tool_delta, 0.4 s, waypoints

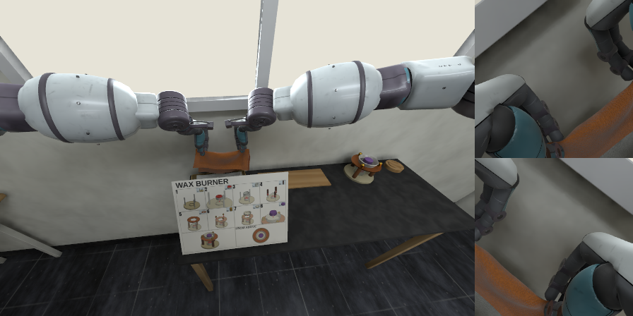R 20 419 528, 0 100 -3, -25 3 97, 0, tips 22 52 151, 29 72 154, 6 69 153. L -145 417 509, 0 100 -2, -7 -2 -100, 0, tips 23 -50 152, 29 -71 154, 6 -68 153. Base. Head -5 42. Camera 694, 0 67 74, 100 0 0

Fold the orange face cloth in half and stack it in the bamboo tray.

R515486532511501499500t501518493i500485494m500497499 L489518531489502499500t501480492i500515495m500505498 B500500500
